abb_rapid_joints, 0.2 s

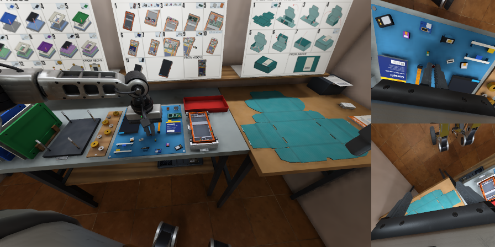R joints 121 69 -86 126 -60 109 -117, 295 -260 246, 0 0 -100, 0 100 0, 110. L joints 89 57 -101 110 -95 79 -106, 412 244 16, 0 0 -100, -34 94 0, 9. Torso joints 355. Base. Head 15 45. Camera 119 21 408, 68 18 -71, 26 -97 0
T_ROB_R: MoveAbsJ [121.5,68.7,-86.4,126.3,-60.1,108.8,-116.9], vmax, fine, tool0;
T_ROB_R: g_MoveTo 110.0;
T_ROB_L: MoveAbsJ [89.1,56.9,-100.7,110.4,-94.5,79.4,-105.9], vmax, fine, tool0;
T_ROB_L: g_MoveTo 8.8;
Set_torso [355.1];
Set_base [0.0,0.0,0.0];
Set_head [15.0,45.0];

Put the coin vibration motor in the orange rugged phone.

T_ROB_R: MoveAbsJ [121.5,68.7,-86.5,126.3,-60.1,108.7,-117.0], vmax, fine, tool0;
T_ROB_L: MoveAbsJ [91.5,54.9,-98.7,111.1,-92.0,82.7,-103.6], vmax, fine, tool0;
T_ROB_L: g_MoveTo 6.5;
